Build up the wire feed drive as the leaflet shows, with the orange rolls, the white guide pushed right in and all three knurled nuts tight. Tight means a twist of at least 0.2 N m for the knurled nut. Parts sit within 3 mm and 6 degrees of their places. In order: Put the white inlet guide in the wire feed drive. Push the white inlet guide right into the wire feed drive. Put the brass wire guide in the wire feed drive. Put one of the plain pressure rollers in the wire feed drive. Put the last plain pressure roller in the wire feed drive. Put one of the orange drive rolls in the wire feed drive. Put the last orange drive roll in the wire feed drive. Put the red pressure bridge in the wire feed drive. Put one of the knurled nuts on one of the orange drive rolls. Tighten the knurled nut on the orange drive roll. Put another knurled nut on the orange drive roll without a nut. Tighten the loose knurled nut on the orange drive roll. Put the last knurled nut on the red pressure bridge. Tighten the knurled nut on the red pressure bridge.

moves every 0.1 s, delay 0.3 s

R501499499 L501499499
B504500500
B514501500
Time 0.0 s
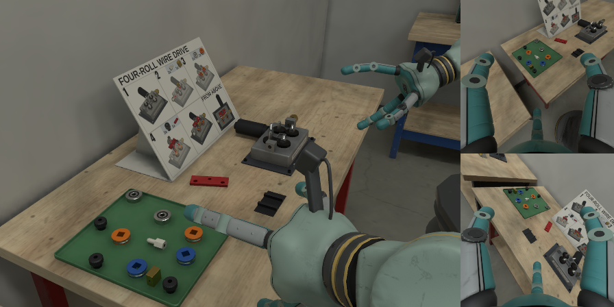C531 R566587443409540486485500599142t500418647i571541647m429541647e657616424 L504579337457547577571465561142t500582647i571459647m429459647e530579228

B528501499
B540502498
B548502498
B551503499
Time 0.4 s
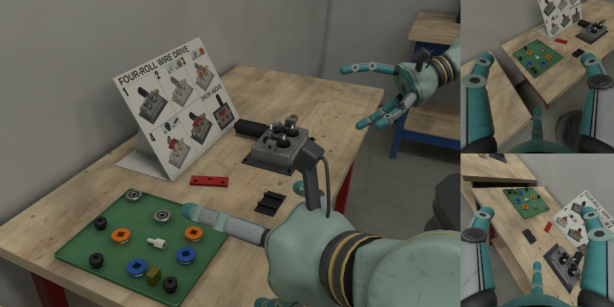C531 R564587443409539486485500599142t500418647i571541647m429541647e655616424 L503578337457547577571466561142t500582647i571459647m429459647e528579228

B549503499
B541502498
B530501499
B516501500
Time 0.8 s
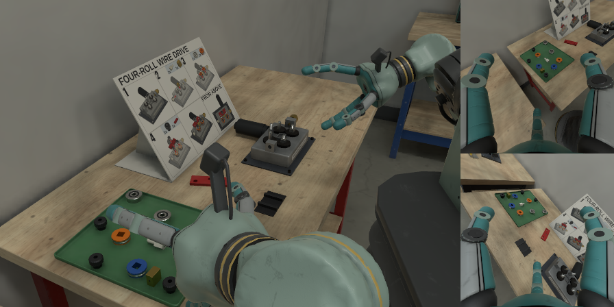C531 R543587443409540486485500599142t500418647i571541647m429541647e637616424 L481580337457548577571465561142t500582647i571459647m429459647e510579228

hold
R505498500
hold
hold
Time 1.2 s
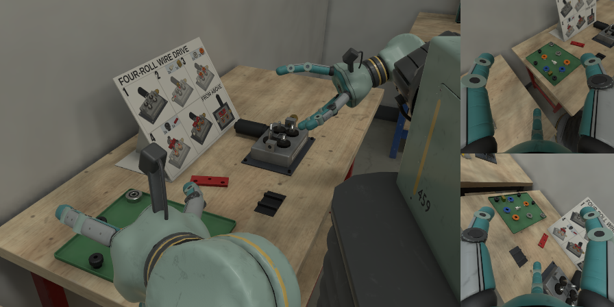C531 R532587443409540486485500599142t500418647i571541647m429541647e625616423 L470579337458548577571465561142t500582647i571459647m429459647e496579228

hold
hold
hold
hold
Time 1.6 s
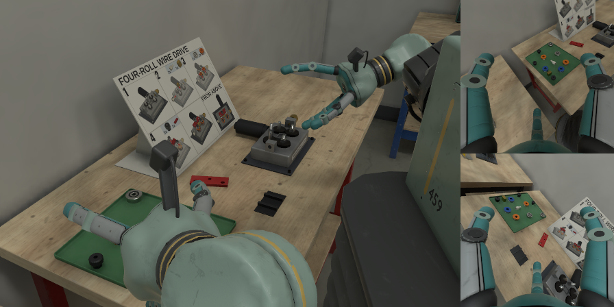C531 R534587443409540486485500599142t500418647i571541647m429541647e625616423 L472579337457547577571465561142t500582647i571459647m429459647e496579228

R503498499 L496498489500497500500
L486499477500493500500
L473499458500487500500
L465499442500483500500
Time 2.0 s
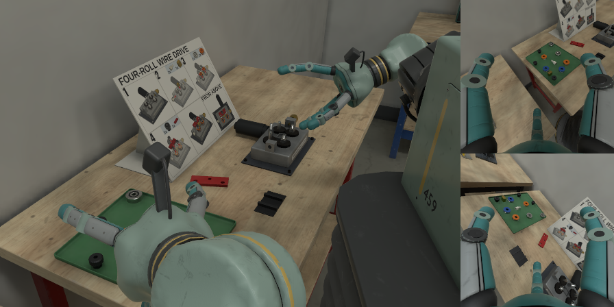C531 R533587443409540486485500599142t500418647i571541647m429541647e624616423 L471579337457547577571465561142t500582647i571459647m429459647e496579228

L462499429500480500500
L465499424500479500500
L472499431500481500500
L479498443500484501500
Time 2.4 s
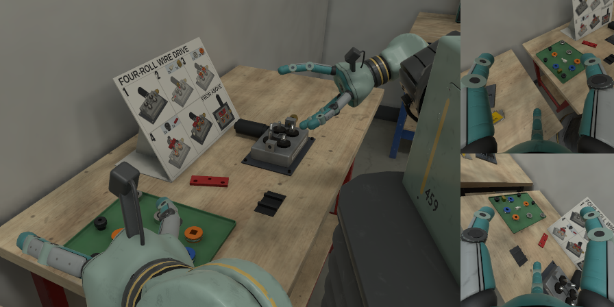C531 R533587443409540486485500599142t500418647i571541647m429541647e624616424 L463579326448548571563465569142t500582647i571459647m429459647e501578221

L488498464
L494499480
hold
hold
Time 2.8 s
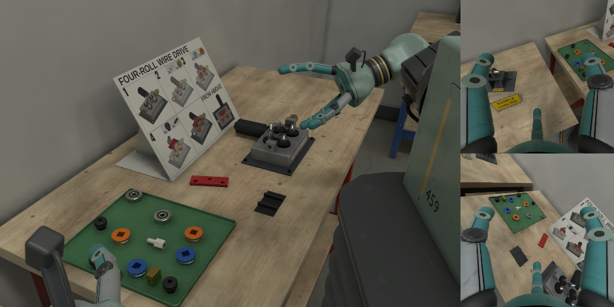C531 R533587443409540486485500599142t500418647i571541647m429541647e624616424 L453579305436547560549465580142t500582647i571459647m429459647e513576209

hold
hold
hold
hold
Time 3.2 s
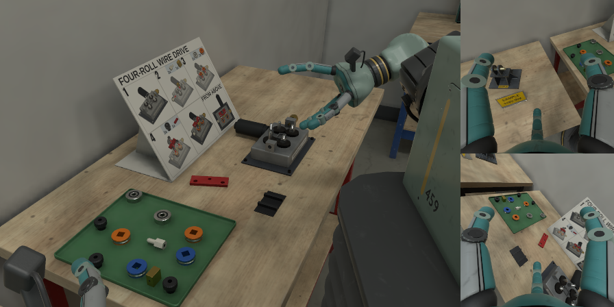C531 R533587443409540486485500599142t500418647i571541647m429541647e624616424 L452579302434547558546465581142t500582647i571459647m429459647e516575206

L502498500
hold
hold
hold
hold
L501498500
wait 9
R500499499
R498499499499499501500
R495499498498499502500
R493499498496498503500
R490499497495498503500e493503503
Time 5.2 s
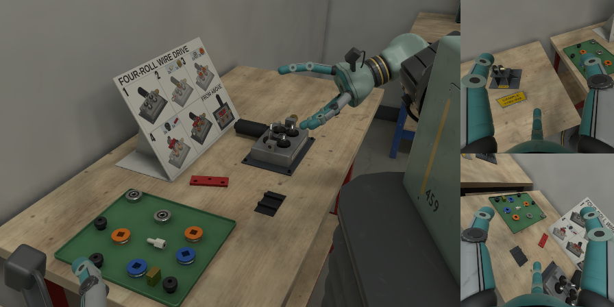C531 R533587443409540486485500599142t500418647i571541647m429541647e624616424 L452579302434547558546465581142t500582647i571459647m429459647e516575206

R488498496494497503500e493503505
R486498495494497504500e492502505
R484497494493496504500e489505506
R482497493492496505500e487506506
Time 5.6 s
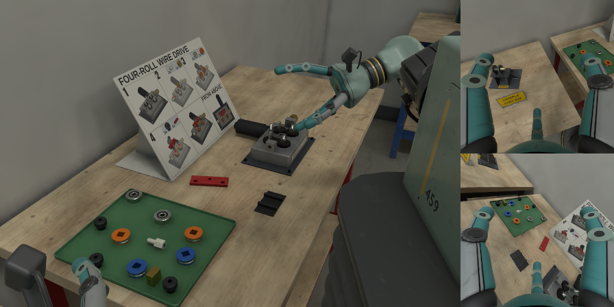C531 R531587442409537483483504599142t500418647i571541647m429541647e622617424 L452579302434547558546465581142t500582647i571459647m429459647e516575206

R479497492491495505500e484507507
R477497491489495506500e483507506
R475496490488494506500e481507507
R473496489487494506500e480507507
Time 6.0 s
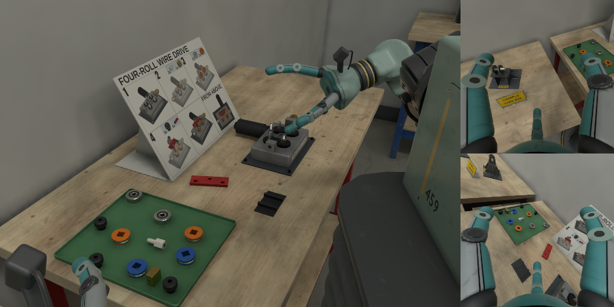C531 R525586440408532477479510597142t500418647i571541647m429541647e620618426 L452579302434547558546465581142t500582647i571459647m429459647e516575206

R471495487487493506500e478507508
R469495486486493505500e477507509
R468495484485493505500e475507509
R466494483484492505500e474507509
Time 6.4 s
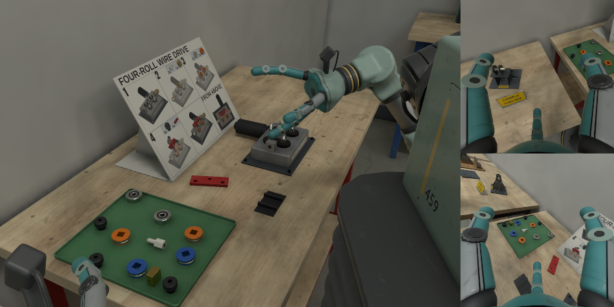C531 R517585437408522468472521594142t500418647i571541647m429541647e614620428 L452579302434547558546465582142t500582647i571459647m429459647e516575206

R465494481483492505500e472508509
R464493479482491504500e471507510
R463494477481491503500e470506510
R462493475480490502500e468505510
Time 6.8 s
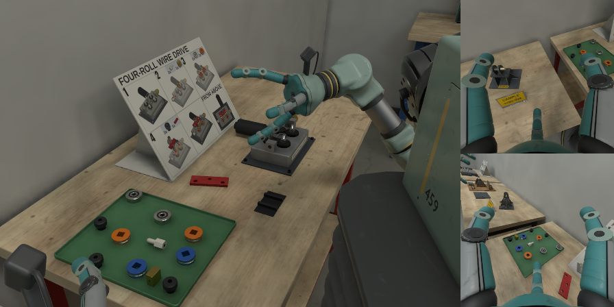C531 R507584432410512458464533587142t500418647i571541647m429541647e607622430 L452579302434547558546465582142t500582647i571459647m429459647e516575206

R461494473480490501500e467504510
R461494471480490500500e466503510
R460495469480490499500e466502509
R460496467480489497500e465501510
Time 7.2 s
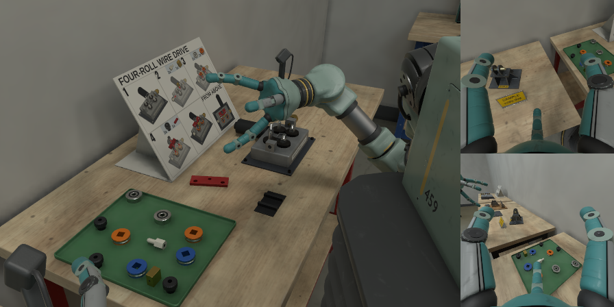C531 R495581425414499448454548575142t500418647i571541647m429541647e599624433 L452579302434547558546465582142t500582647i571459647m429459647e516575206

R460497465480489496500e464499510
R461499464480489494500e464498510 L502499500
R461501462481489492500e464497510
R462504460481490491500e464496510
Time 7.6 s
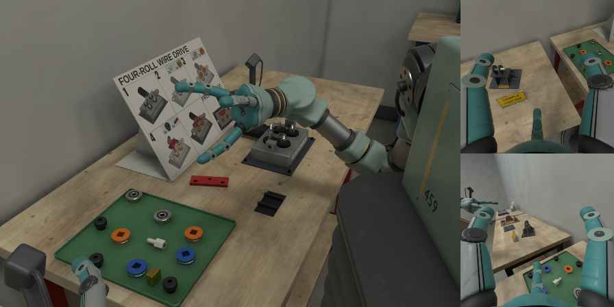C531 R483580416421488440448563557142t500418647i571541647m429541647e588625436 L452579302434547558546465582142t500582647i571459647m429459647e516575206

R463506459482490489500e464494510
R464510458483491488500e464493510
R466513457484491486500e464491510
R467518457485492485500e465490510
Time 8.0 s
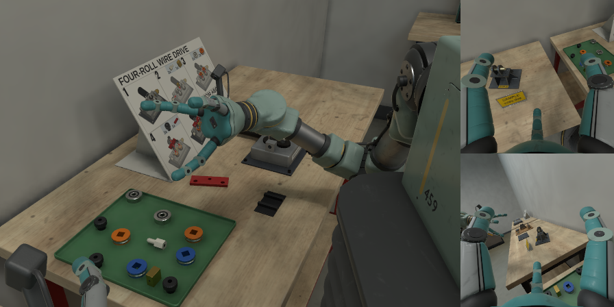C531 R471580404427481435447577537142t500418647i571541647m429541647e577624439 L452579302434547558546465582142t500582647i571459647m429459647e516575206

R469523458486493483500e465488510
R470528459488494482500e466487510
R473532461489495480500e467485510
R475535465490496480500e468483511
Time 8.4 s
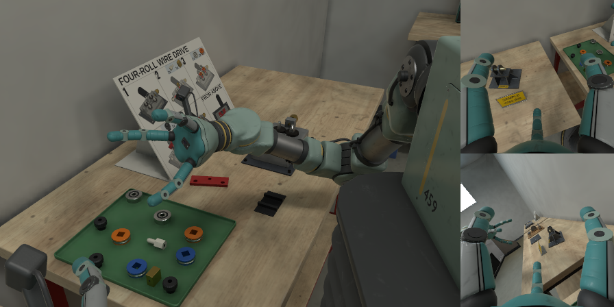C531 R460585391430479431457588517142t500418647i571541647m429541647e567622442 L452579302434547558546465582142t500582647i571459647m429459647e516575206

R477530475488499480500e472482512
R480519491486501482500e478483512
R482507505483504484500e484485512
R483500516483506486500e489486511
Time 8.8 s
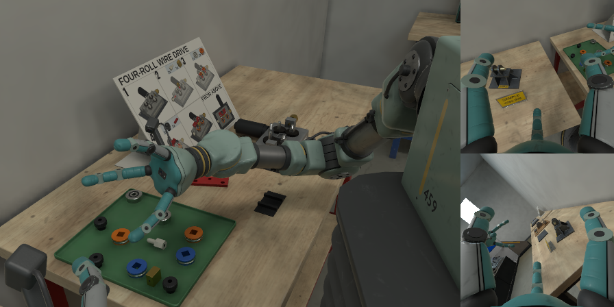C531 R451594379431484430475597504142t500418647i571541647m429541647e557618445 L452579302434547558546465582142t500582647i571459647m429459647e516575206

R482499521483508486500e491487510
R481501523484510486500e492488509
R477505520486513485500
R475510513491516486500
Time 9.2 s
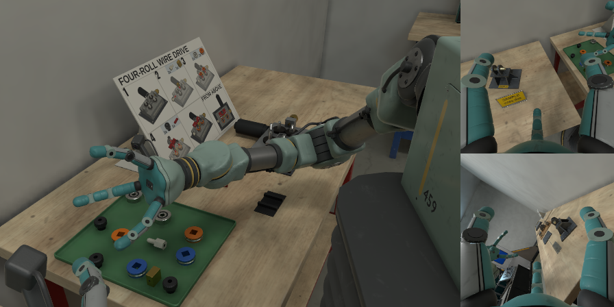C531 R445598380426485435491599487142t500418647i571541647m429541647e552614449 L452579302434547558546465581142t500582647i571459647m429459647e516575206

R474514504497518486500e480496496
R477517498502519487500e477498492
R481519494506519487500e476499490
R486523493509518486500e476498490
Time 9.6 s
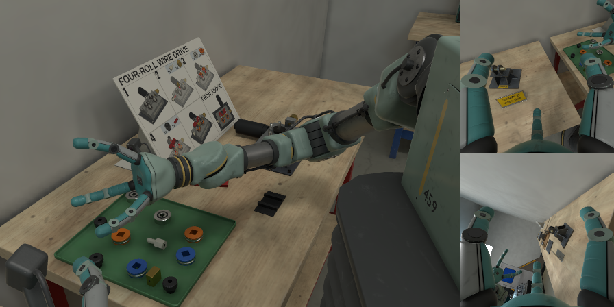C531 R437600386416488447503597474142t500418647i571541647m429541647e549610451 L452579302434547558546465582142t500582647i571459647m429459647e516575206

R491525492511517486500e475498489
R495527493513516485500e475497489
R500527494515514484500e475496489
R503528497517513483500e475494490
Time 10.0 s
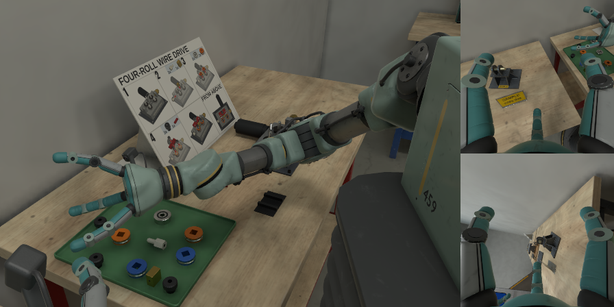C531 R430606385407503464511597478142t500418647i571541647m429541647e543610449 L452579302434547558546465582142t500582647i571459647m429459647e516575206

R505528501518512482500e475492491
R506529508520512481500e475490493
R508528514522511480500e476489494
R511526518524510479500e477488495
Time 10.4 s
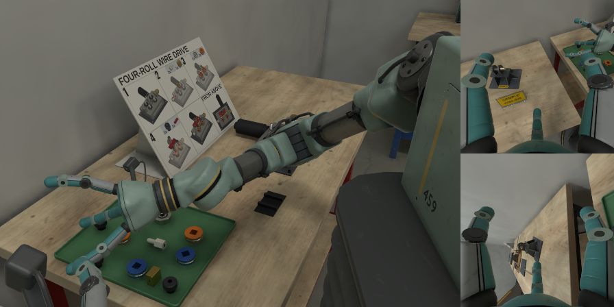C531 R430616384404522481525596489142t500418647i571541647m429541647e536609446 L452579302434547558546465581142t500582647i571459647m429459647e516575206

R513523520525508479500e478487495
R516520521526506479500e478486495
R517516522527504479500e479486495
R519512522528502479500e479486495
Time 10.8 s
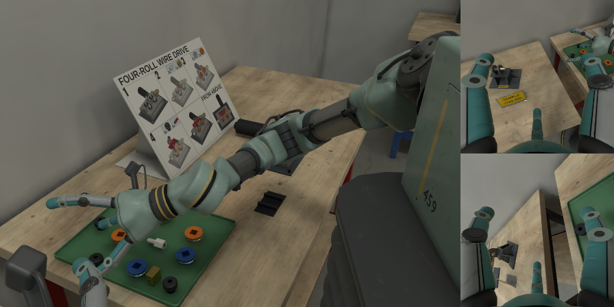C531 R432625388410544499544590506142t500418647i571541647m429541647e529606444 L452579302434547558546465581142t500582647i571459647m429459647e516575206

R520507522529501479500e480486495
R520503522529499480500e481486495
R519498522529498481500e481485495
R517495522529496482500e483485496
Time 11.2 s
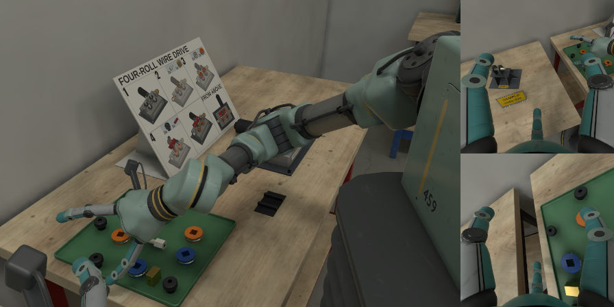C531 R437631395422560517562573527142t500418647i571541647m429541647e523602443 L452579302434547558546465581142t500582647i571459647m429459647e516575206

R516492521528495482500e483485496
R514493521526493480500e484483498
R512498521520493477500e486482501
R511505520511494474500e489480504
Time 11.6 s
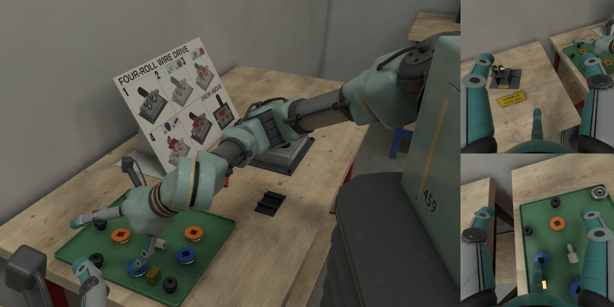C531 R443632402434567535574548548142t500418647i571541647m429541647e518598442 L452579302434547558546465581142t500582647i571459647m429459647e516575206

R512511519502496473500e493479508
R513513516495497473500e496479510
R514512513491498475500e498480511
R513509510489498477500e498481510
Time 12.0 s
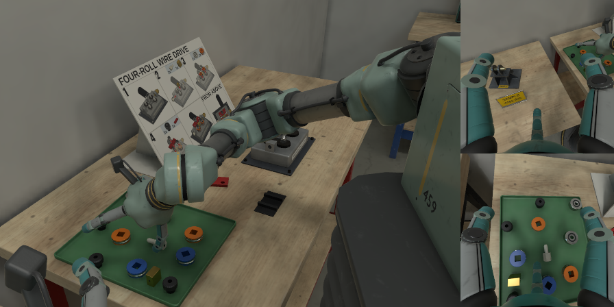C531 R447632408448573544578519560142t500418647i571541647m429541647e514593442 L452579301434547558546465581142t500582647i571459647m429459647e516575206

R513506506488499479500e499484509
R513503504487499481500e499484508
R512500501486499483500e499484508
R511497500486499485500e500485508
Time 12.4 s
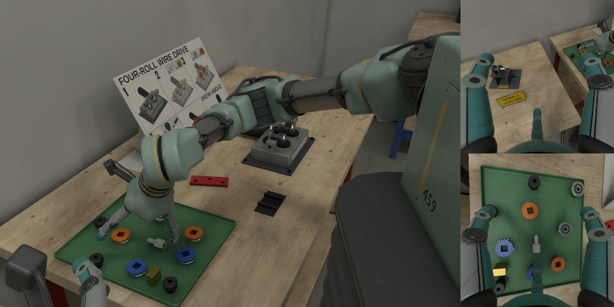C531 R451636412468587536579503561142t500418647i571541647m429541647e514586446 L452579302434547558546465581142t500582647i571459647m429459647e516574206

R510495499487500487500e500487507
R508493498487500489500e500489505
R507493498488500491500e500489505
R506492497489500492500
